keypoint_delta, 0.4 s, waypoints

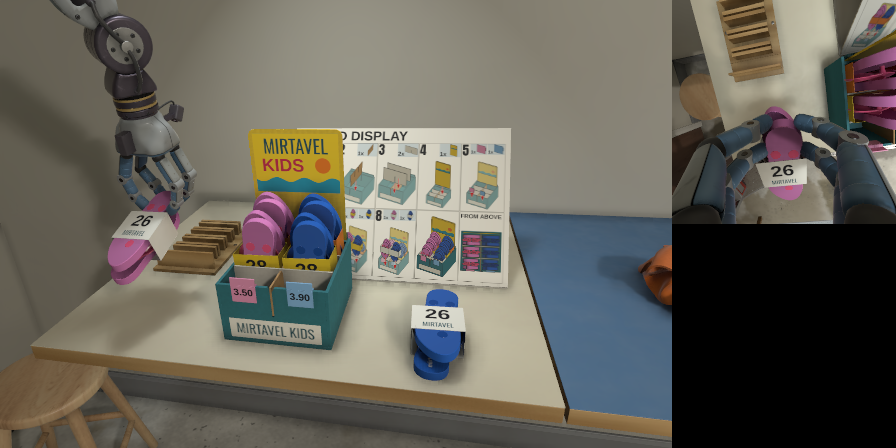R -298 269 735, 2 99 16, 94 4 -35, 22, tips 19 -20 145, 18 19 145, -18 25 146, -18 -26 146. Base. Camera 475, -2 41 91, 100 4 0

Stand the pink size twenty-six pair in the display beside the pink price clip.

R519492461524489537495489548t500505498i500494498m500484495r500515496 B500500500
